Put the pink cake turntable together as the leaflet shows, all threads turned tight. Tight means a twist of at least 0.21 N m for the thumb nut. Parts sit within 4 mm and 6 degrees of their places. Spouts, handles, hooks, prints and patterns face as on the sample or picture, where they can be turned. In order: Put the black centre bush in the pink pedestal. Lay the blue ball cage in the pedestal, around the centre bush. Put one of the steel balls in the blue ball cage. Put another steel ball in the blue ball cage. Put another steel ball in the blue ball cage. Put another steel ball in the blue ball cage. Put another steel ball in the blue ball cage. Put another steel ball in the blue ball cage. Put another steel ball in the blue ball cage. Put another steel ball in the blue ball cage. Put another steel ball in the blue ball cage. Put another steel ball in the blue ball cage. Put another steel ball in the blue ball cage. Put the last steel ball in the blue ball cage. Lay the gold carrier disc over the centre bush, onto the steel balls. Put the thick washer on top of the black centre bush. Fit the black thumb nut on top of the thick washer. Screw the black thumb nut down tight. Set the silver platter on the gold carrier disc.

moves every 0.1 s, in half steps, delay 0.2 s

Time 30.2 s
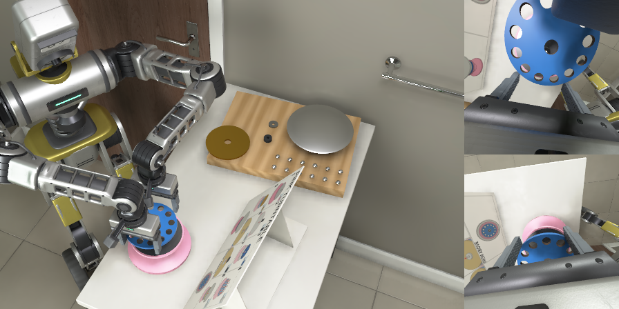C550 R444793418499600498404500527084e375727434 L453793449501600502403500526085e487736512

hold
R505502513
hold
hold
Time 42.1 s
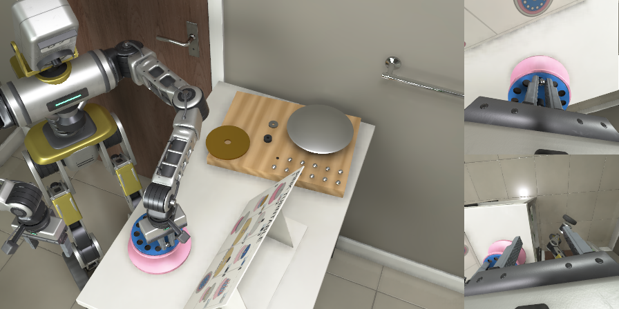C550 R390785411500600500403500524082e320718425 L458806426500600499413499450024e475744496

L502498501
L507480507
L519462518
L543464543
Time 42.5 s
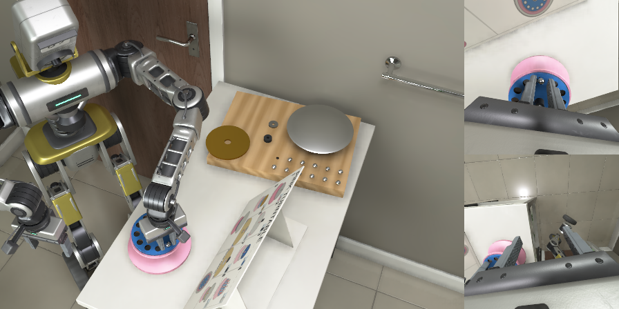C550 R390785411500600500403500524082e320718425 L459805426500600499413500450022e475744496

L565480563500500500506e557482565
L577496574e561490577
L578508577e555498578
L579512578
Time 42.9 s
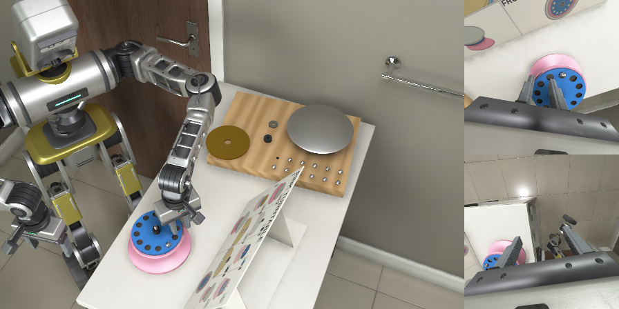C550 R390785411500600500403500524082e320718425 L472799439500600499413499450028e486740510

L579512578
L578512577
L578512577
L578512577e521504574
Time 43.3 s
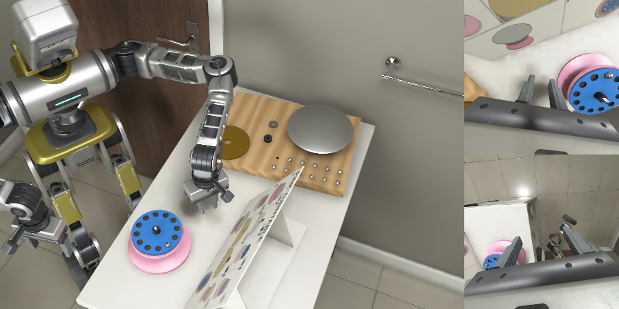C550 R390786411500600500403500524082e320718425 L487801454500600499413499450028e494741524

L578512577e515500572
L578512577
L578512577
L578512577
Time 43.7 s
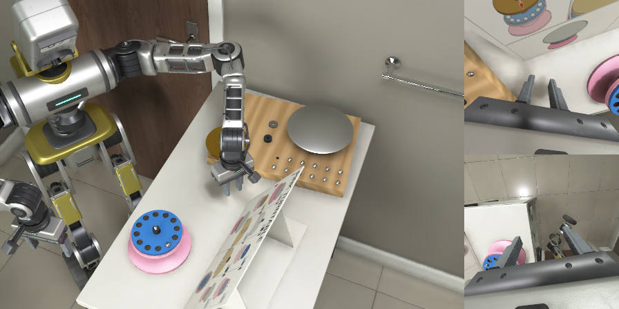C550 R390786411500600500403500524082e320718425 L504804471500600499413499450028e499742541

L578512577
L579512575
L577512574
L564510562
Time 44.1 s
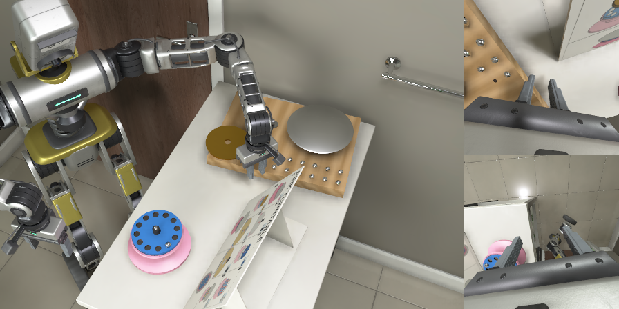C550 R390785411500600500403500524082e320718425 L524807490500600499413499450028e500746558

L545506544e498496516
L524502522e499494509
hold
hold
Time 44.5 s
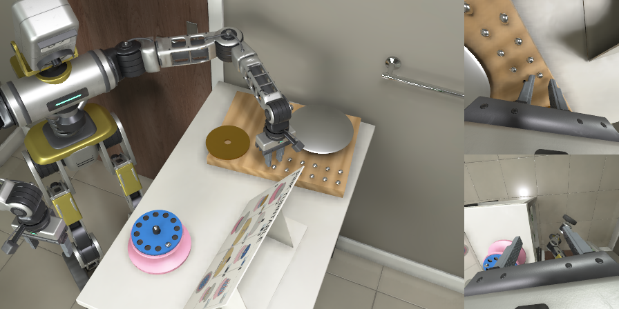C550 R390785411500600500403500524082e320718425 L534809500500600499413499450028e500747563

hold
hold
L500512500
L500524500
L501530498
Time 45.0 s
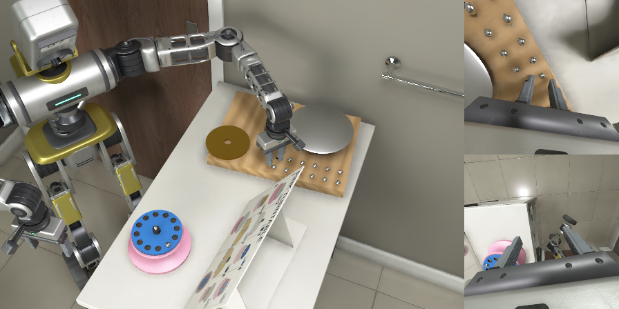C550 R390786411500600500403500524082e320718425 L534809500500600499413500450028e500746563

L500530497
L498522499
L500512500
hold
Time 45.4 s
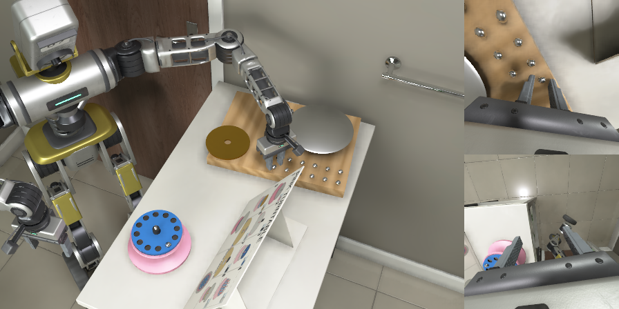C550 R390785411500600500403500524082e320718425 L534814500500600499413500450028e500748563

hold
L500500500500500500483
hold
hold
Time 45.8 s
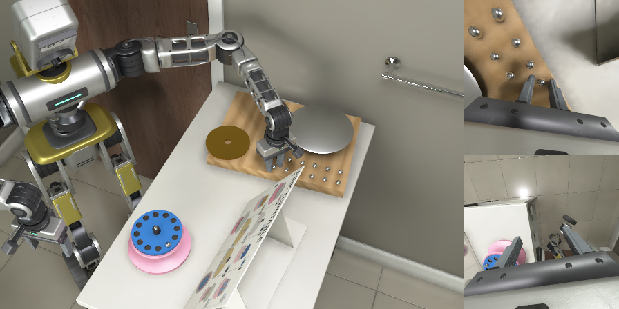C550 R390785411500600500403500524082e320718425 L534816500500600499413500450028e500749562

L500500500
L500498500
L496486495500500500495
L488474486
L464468467
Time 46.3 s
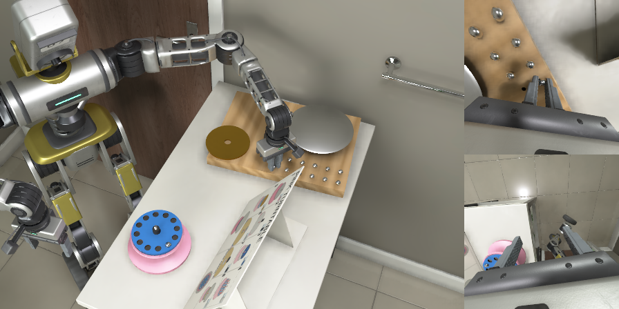C550 R390785411500600500403500524082e320718425 L534816500500600499413500450014e500748562

L442470444500504500500
L428476429502508501500
L421482425502510501500e501486450
L421484425500514500500e499482446
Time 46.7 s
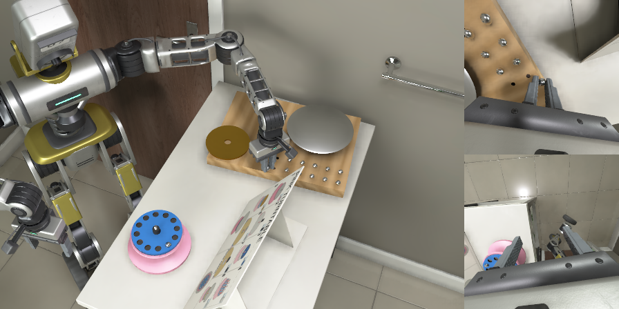C550 R390785411500600500403500524082e320718425 L527810493500600499413500451014e500747560

L421482425500518500500e497484439
L421484425500522500500e493486437
L421484425499522502500
L421484425499522502500
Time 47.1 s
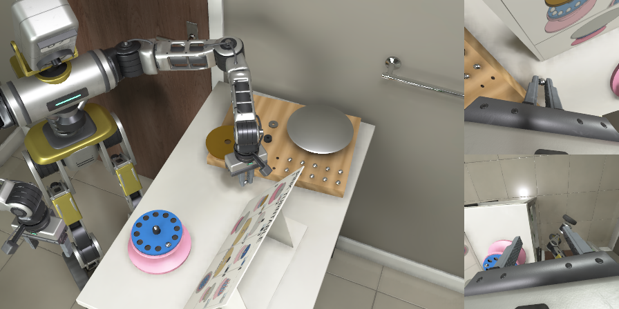C550 R390785411500600500403500524082e320718425 L507805474500600500407500462014e500743543

L421484425500522500500
L421484425500522500500
L421484425500522500500e468488421
L421484425500522500500e461484421
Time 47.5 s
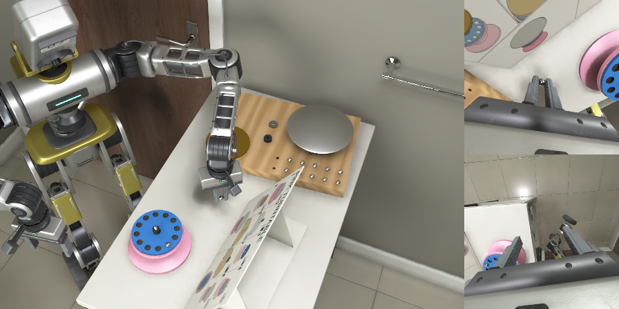C550 R390785411500600500403500524082e320718425 L492802459500600500403500477014e497742531

L421484425500520500500
L424488427497516500500
L431496434497512500500
L453506452500508500500
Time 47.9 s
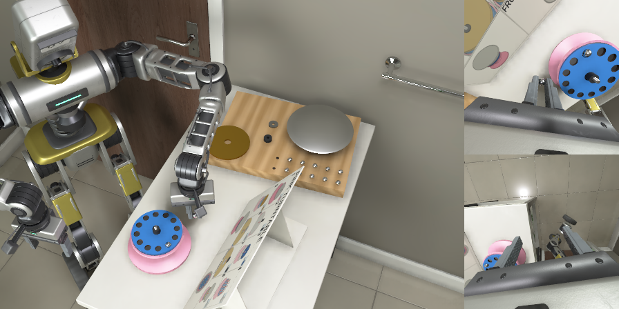C550 R390785411500600500403500524082e320718425 L474799443500600501400500493014e488740513

L472514473500504500500
L488512489
hold
hold
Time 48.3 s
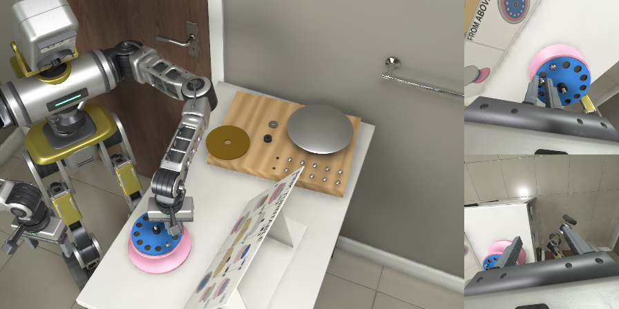C550 R390786411500600500403500524082e320718425 L463800432500600501400500500014e480741502

hold
hold
L502510501
L502518501
L502524501
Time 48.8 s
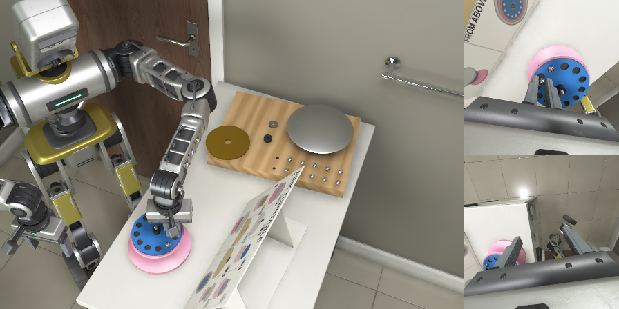C550 R390785411500600500403500524082e320718425 L463800431500600500400500499014e480742502

L500522503e502504501
L499514502
L500506500500502500510
L500504500500502500508
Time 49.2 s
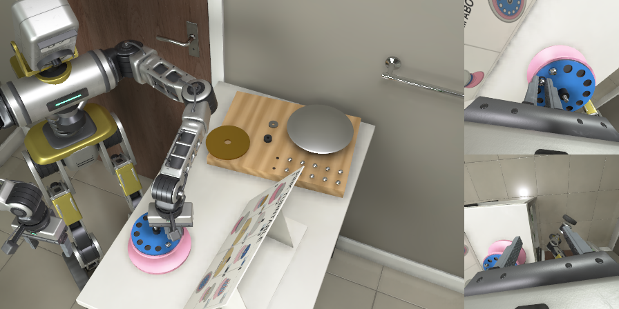C550 R390785411500600500403500524082e320718425 L463805432500600500400500499014e480743502

hold
hold
L502498501
L505484503
L510470510
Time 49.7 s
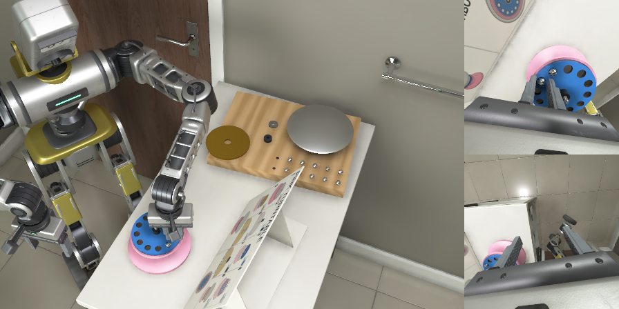C550 R390785411500600500403500524082e320718425 L463806432500600500400500500022e480744502

L534466531500498500500
L560472554500496500506
R502500501 L577486567500494500500e548486571
L581502572500492500500
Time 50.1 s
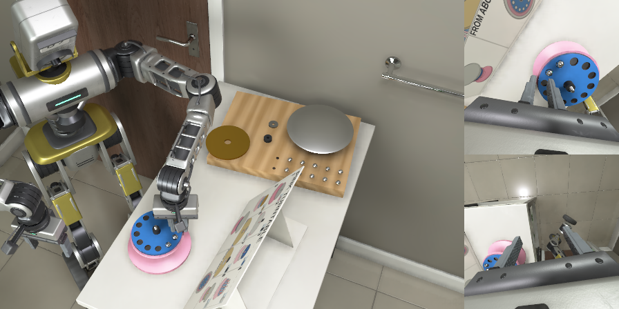C550 R390786411500600500403500524082e320718425 L468800437500600500400500499026e483741505

L580510574500488500500
L580512574502484501500
L581512572502482501500
L583512573500482500500e523504575
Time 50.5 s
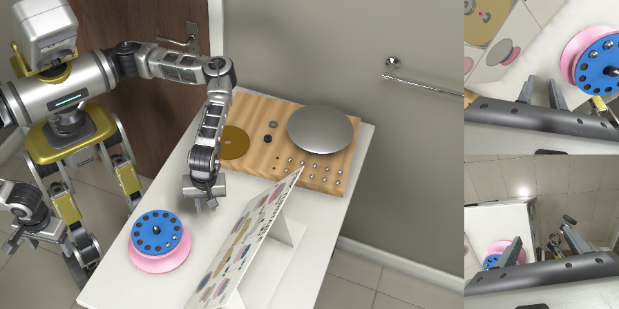C550 R390786411500600500403500524082e320718425 L486800453500600499400500491028e494740522

L583510573501480498500
L580510574501480498500
L580512574500480500500
L583512573500480500500
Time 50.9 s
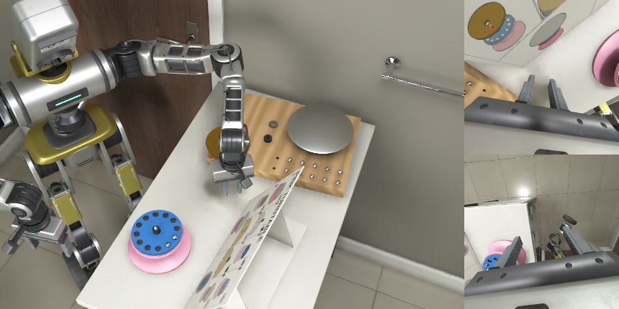C550 R390786411500600500403500524082e320718425 L506803471500600500403500475028e500743543

L583510573500482500500
L583512573500482500500e500504549
L583512573501482498500e498502540
L581510572501484498500e499508533
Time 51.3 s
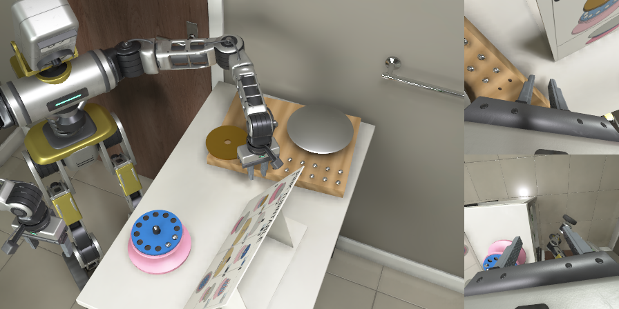C550 R390786411500600500403500524082e320718425 L525806487500600499408499461028e500745555

L578510570500486500500e498508528
L573510566500488500500e499506519
L556508552e500502507
L536506533501496498500e500502503
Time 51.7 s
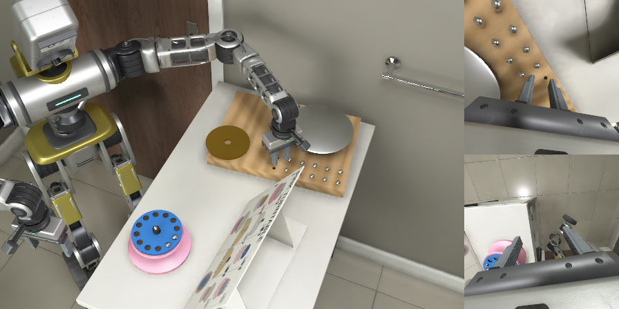C550 R390785411500600500403500524082e320718425 L542808503500600499413499451028e500747561

L517500514
hold
hold
hold
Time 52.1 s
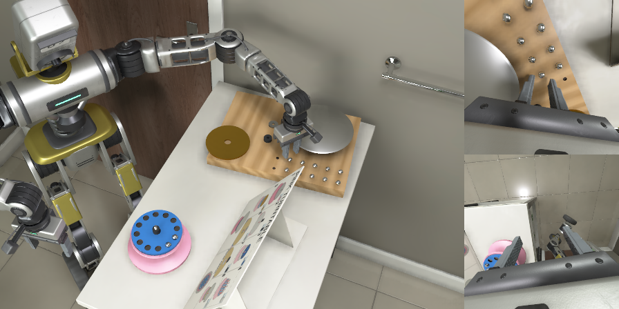C550 R390785411500600500403500524082e320718425 L547808507500600500413500450028e500747562

hold
L500512500
L501526498
L503532500
L502530501
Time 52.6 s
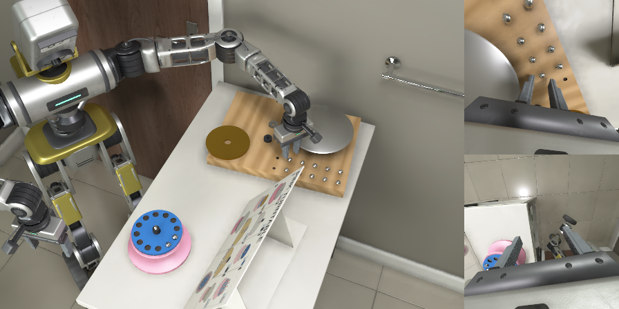C550 R390786411500600500403500524082e320718425 L547809507500600500413500450028e500747562

L500520500
L500512500
hold
hold
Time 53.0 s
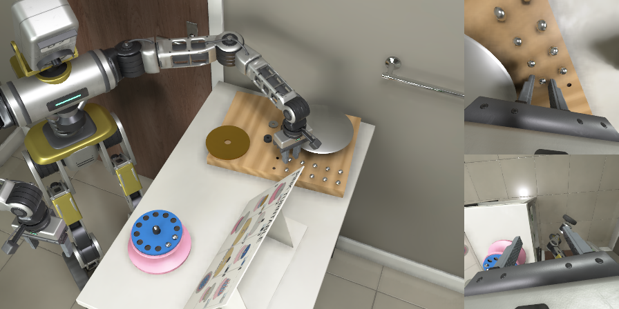C550 R390786411500600500403500524082e320718425 L547816507500600500413500450028e500749561

L500500500500500500483
hold
hold
hold
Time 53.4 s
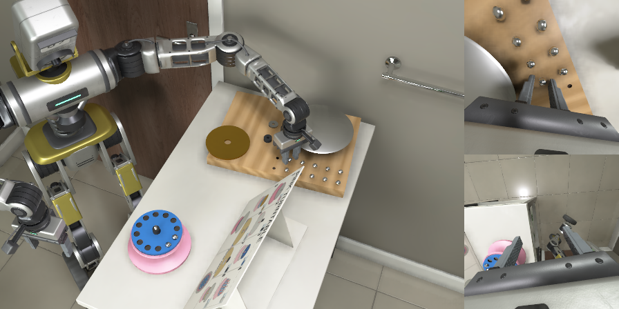C550 R390786411500600500403500524082e320718425 L547816507500600500413500450020e500749561

L498496499
L497486498500500500495
L492472494
L472460478
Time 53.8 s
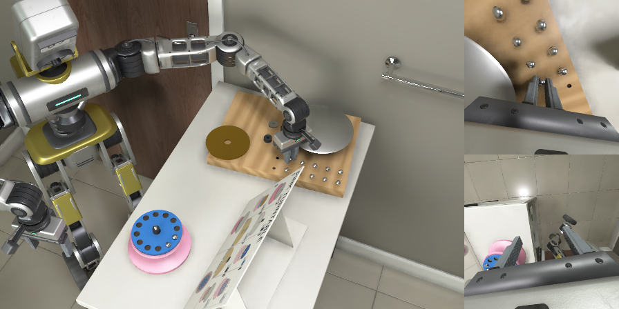C550 R390786411500600500403500524082e320718425 L547816507500600500413500450014e500749561

L448454456
L430462440
L420478433e501486481
L415486430e502484470
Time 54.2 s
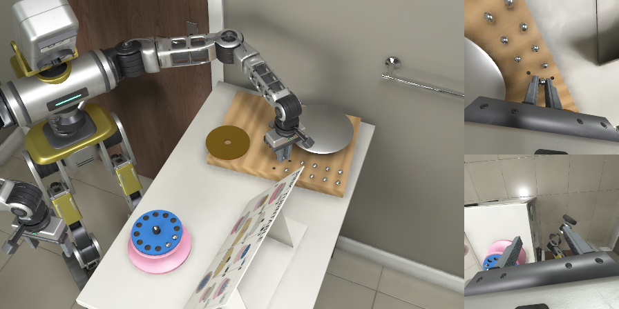C550 R390786411500600500403500524082e320718425 L539807501501600500413501450014e500747562

L415490430e501486464
L414490432
L415488430
L415488430
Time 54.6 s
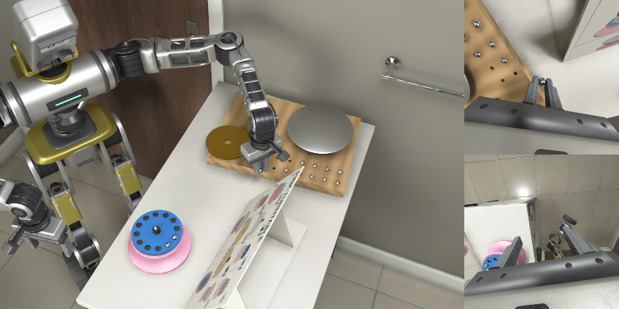C550 R390786411500600500403500524082e320718425 L520804485501600500413501450014e500744556

L415490430
L415490430e490486434
L415490430e485482431
L415488430499500502500e480484427
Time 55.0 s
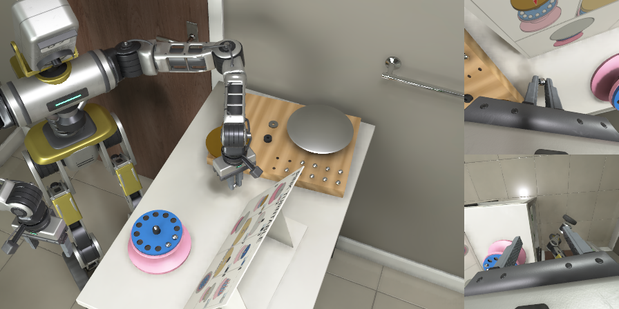C550 R390785411500600500403500524082e320718425 L501801470500600500413501450014e500743544

L415488430
L415488430
L416490431
L421494435
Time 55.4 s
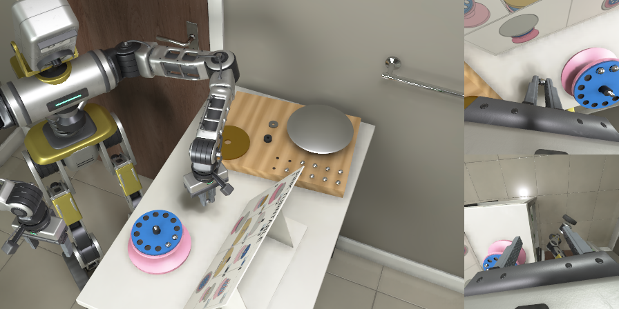C550 R390786411500600500403500524082e320718425 L480799452500600500413500450014e494739523

L430502440e460496432
L450510460
L473516479
L491512491
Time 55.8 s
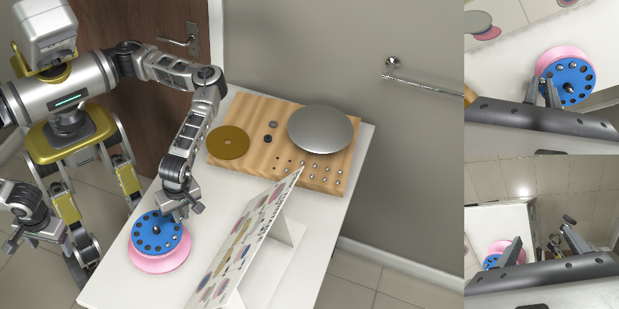C550 R390785411500600500403500524082e320718425 L466798441500600500413500450014e487739511

hold
L500500500
hold
hold
L500510500
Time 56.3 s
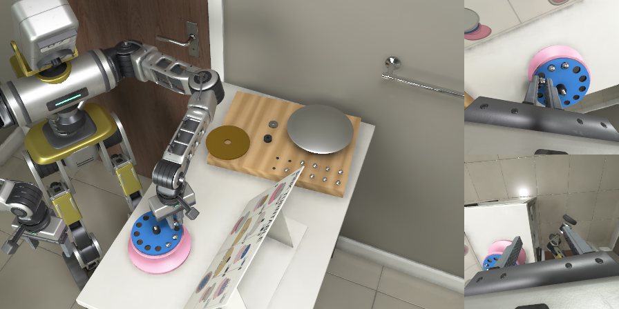C550 R390786411500600500403500524082e320718425 L464800439500600500413500450014e485740508

L500520500
L500524500
L499520502
L499514502
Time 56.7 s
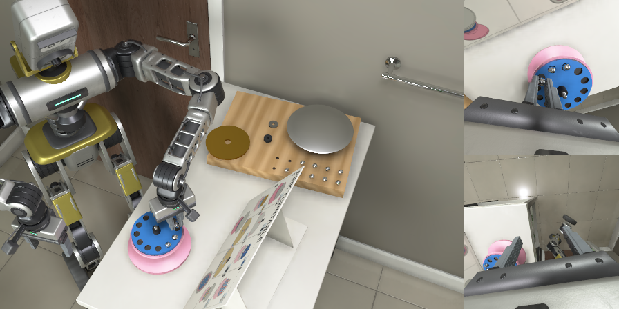C550 R390786411500600500403500524082e320718425 L464803439500600500413500450014e485741508

L500508500500500500510
L501504498500500500508
hold
L500500500
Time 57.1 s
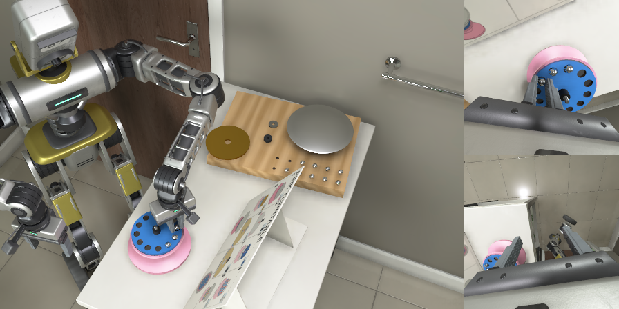C550 R390786411500600500403500524082e320718425 L464806439500600500413500450024e485742508

L500496500
L503484502
L511472508
L535468527
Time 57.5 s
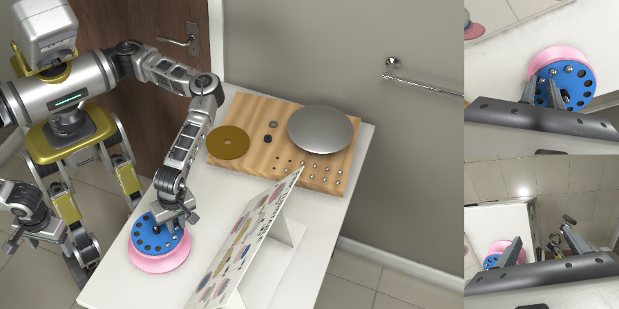C550 R390786411500600500403500524082e320718425 L464805439500600500413500450022e485742508

L561470546500500500506
L579486558e537490565
L585504563e535496571
L589512565
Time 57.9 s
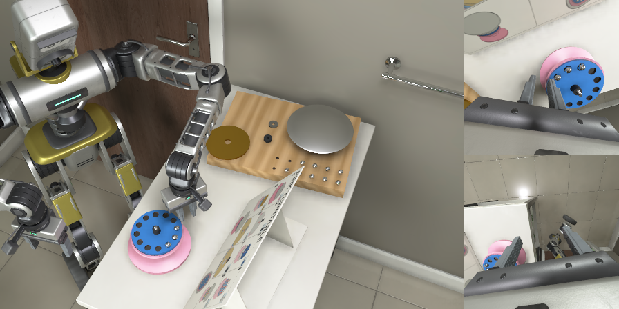C550 R390786411500600500403500524082e320718425 L473799446500600499413500450028e489740514

L590512564
L590514564
L589514565
L589514565e513506558
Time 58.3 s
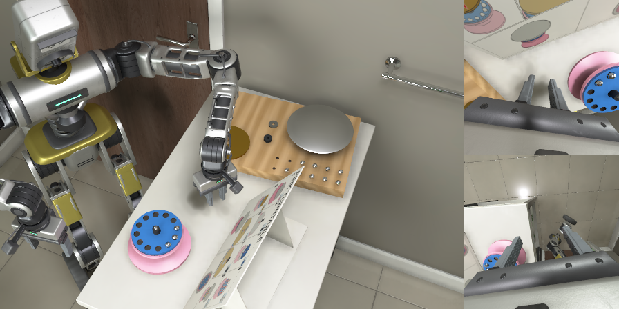C550 R390785411500600500403500524082e320718425 L493801460500600499413499450028e497741531

L590512564
L590512564
L589514565
L589512565
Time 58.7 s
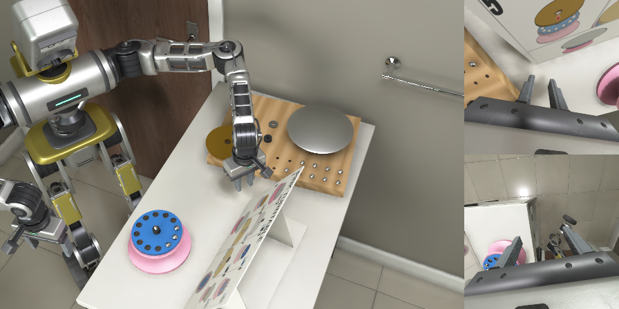C550 R390785411500600500403500524082e320718425 L513804475500600499413499450028e500743544

L588512562
L585512560e499504522
L577512557e500500514
L559508542
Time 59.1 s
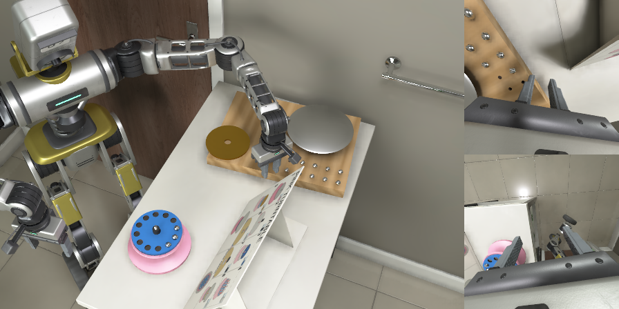C550 R390786411500600500403500524082e320718425 L532807489499600500413499450028e500746553

L536504525
L516502512
hold
hold
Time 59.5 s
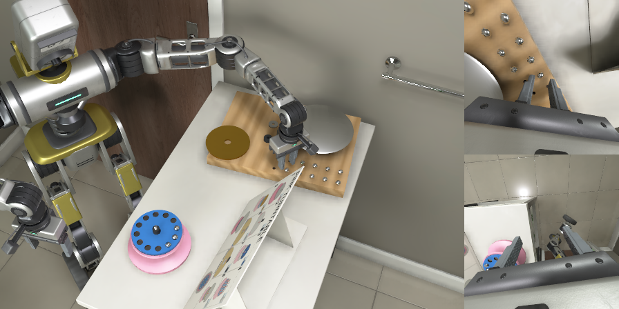C550 R390786411500600500403500524082e320718425 L543809497500600499414499450028e500747555

hold
hold
L500512500
L500524500
L501530498
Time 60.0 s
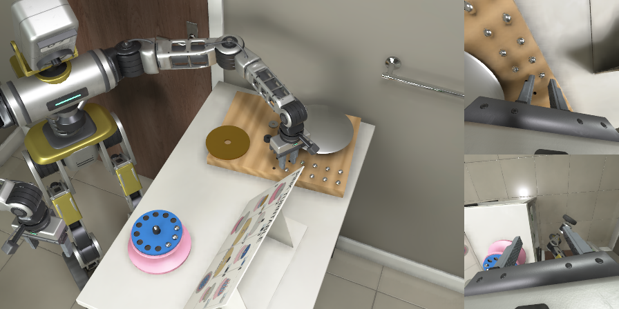C550 R390786411500600500403500524082e320718425 L544809497500600500414500450028e500747555

L501530498
L500522500
L498512499
hold
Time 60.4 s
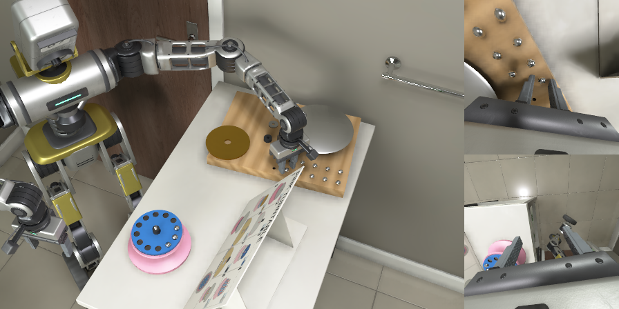C550 R390786411500600500403500524082e320718425 L544815497500600500414500450028e501749554

L500500500
L500500500500500500483
hold
L500500500
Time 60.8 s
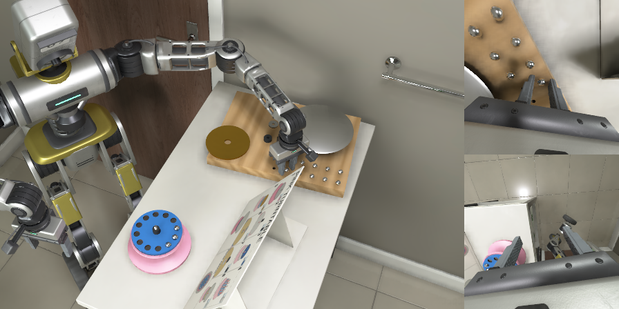C550 R390786411500600500403500524082e320718425 L544816497500600500414500450026e501750554

hold
L500498500
L495486497500500500495
L487474491
L460470477
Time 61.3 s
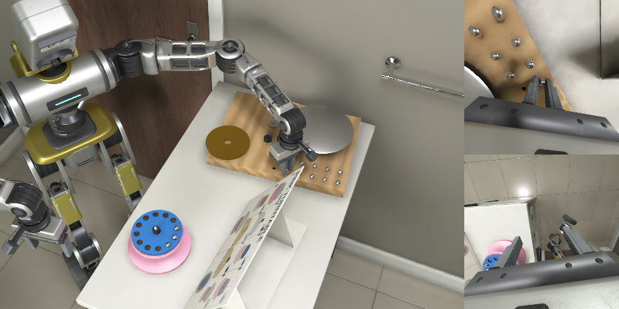C550 R390786411500600500403500524082e320718425 L543815497500600500413500450014e501749554

L433470460
L417474448e500480490
L410482444
L407484441
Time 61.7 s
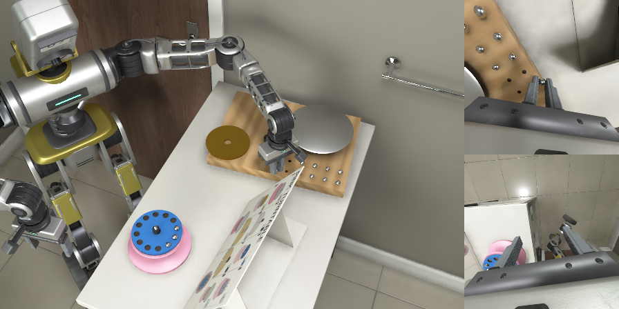C550 R390786411500600500403500524082e320718425 L533809490500600500414500450014e500747555

L407484441
L407484441
L406484443
L407484444e493484448
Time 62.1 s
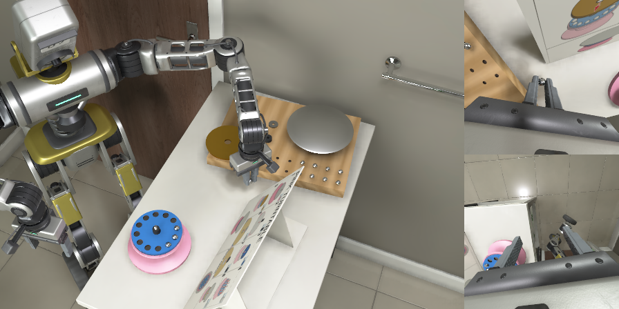C550 R390785411500600500403500524082e320718425 L512806477500600500414500450014e500744550

L408484443e488478440
L407482441
L407484441
L408484443
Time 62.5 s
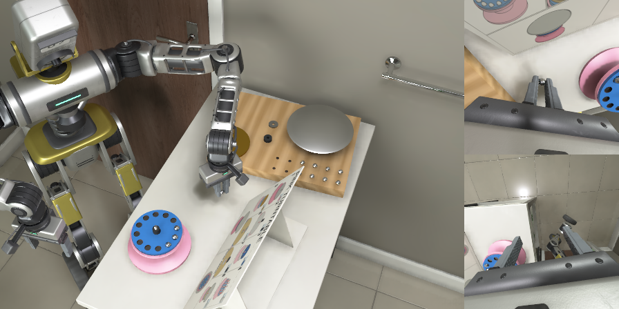C550 R390785411500600500403500524082e320718425 L489801463500600500414500450014e498740535

L408484443
L412490445e466488430
L420496451e466492437
L445506466e475500455
